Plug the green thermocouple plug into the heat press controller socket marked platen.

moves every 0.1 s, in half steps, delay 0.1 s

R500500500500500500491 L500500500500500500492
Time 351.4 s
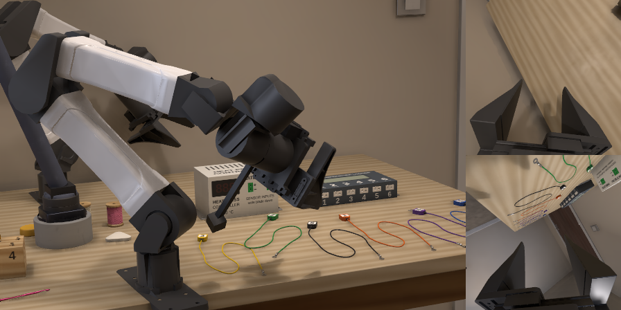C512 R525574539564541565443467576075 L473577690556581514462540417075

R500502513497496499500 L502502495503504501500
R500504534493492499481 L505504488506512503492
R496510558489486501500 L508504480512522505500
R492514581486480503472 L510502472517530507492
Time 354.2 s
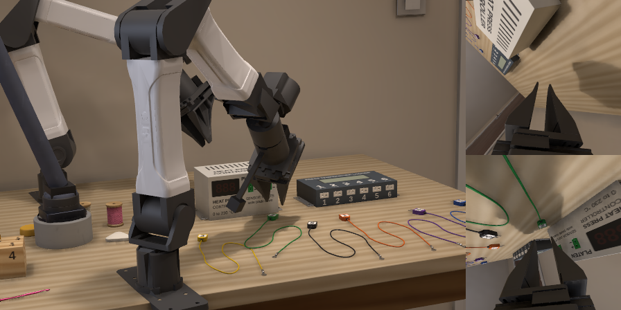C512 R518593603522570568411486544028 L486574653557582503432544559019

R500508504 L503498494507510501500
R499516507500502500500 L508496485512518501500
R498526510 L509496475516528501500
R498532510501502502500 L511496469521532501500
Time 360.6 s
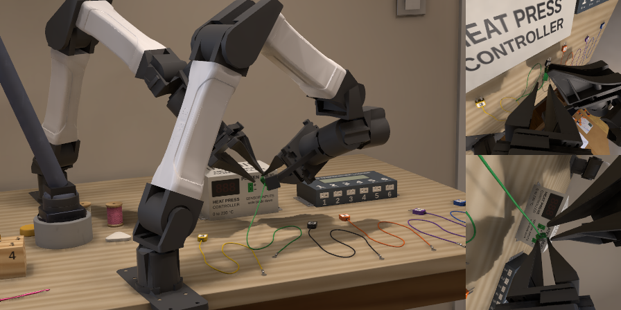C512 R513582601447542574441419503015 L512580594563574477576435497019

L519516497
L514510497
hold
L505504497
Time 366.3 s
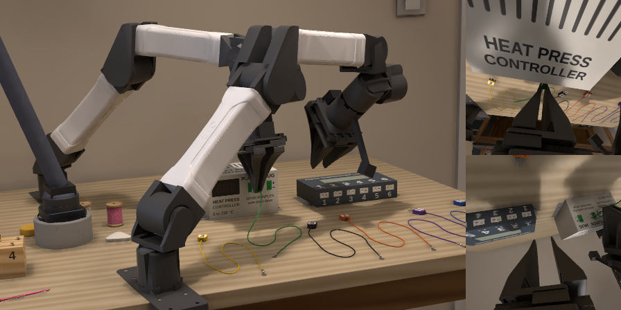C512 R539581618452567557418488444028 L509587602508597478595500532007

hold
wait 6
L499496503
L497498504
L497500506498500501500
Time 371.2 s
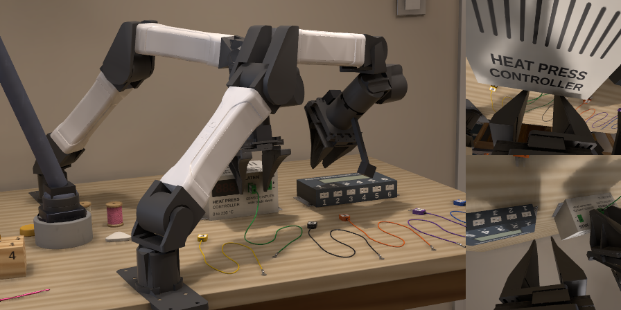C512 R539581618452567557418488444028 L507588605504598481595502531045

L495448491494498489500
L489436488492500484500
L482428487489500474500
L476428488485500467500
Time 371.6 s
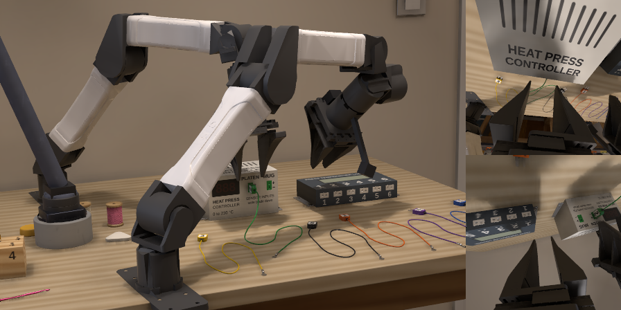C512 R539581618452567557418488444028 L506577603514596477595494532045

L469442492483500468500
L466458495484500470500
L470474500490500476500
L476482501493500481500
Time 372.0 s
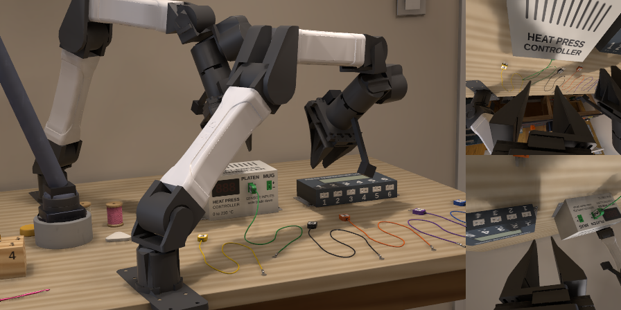C512 R539581618452567557418488444028 L500568602533588467592478533045

L488490502494500489500
L492494502497500495500
hold
hold
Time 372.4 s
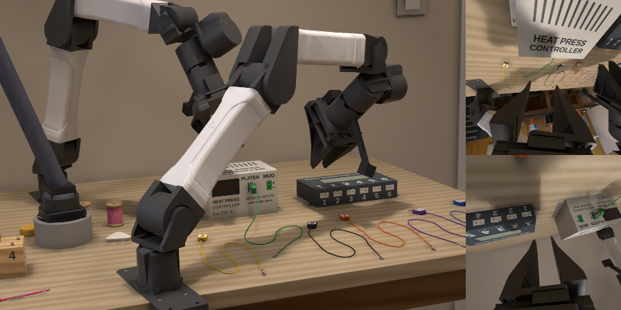C512 R539581618452567557418488444028 L498567602537586465591475534045

hold
hold
hold
hold
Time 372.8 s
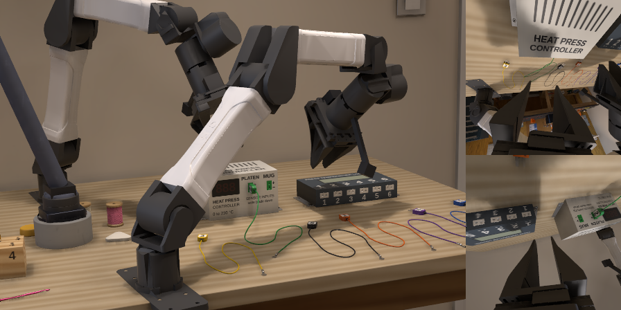C512 R539581618452567557418488444028 L498567602537586465591475534045

hold
hold
hold
hold
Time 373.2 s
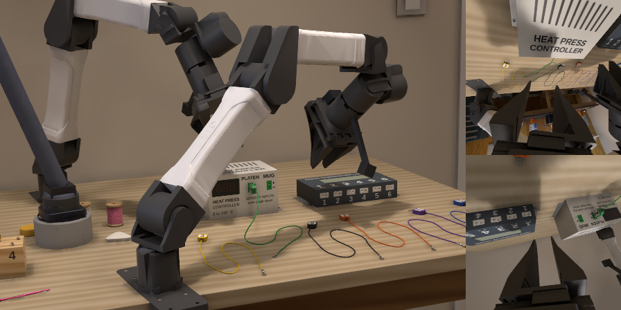C512 R539581618452567557418488444028 L498567602537586465591475534045

done
